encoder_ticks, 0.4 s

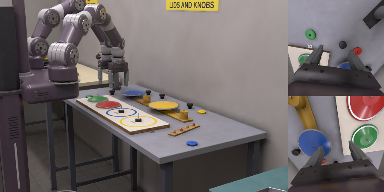R joints -34 41 21 71 0 47 -54, 462 84 87, 0 0 -100, -100 3 0, 80. L joints 5 28 26 91 0 35 -96, 465 223 84, -1 0 -100, 100 -3 -1, 80. Torso joints 623. Base. Camera -480 -1699 512, 51 83 -24, 85 -53 -1
1659,2517,2285,2853,2046,2583,1432,80,2103,2368,2344,3085,2049,2449,952,80,623,0,0,2048

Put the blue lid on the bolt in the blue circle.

1767,2605,2239,2754,2041,2638,1329,80,2024,2517,2269,2900,2055,2555,1020,80,623,0,0,2048
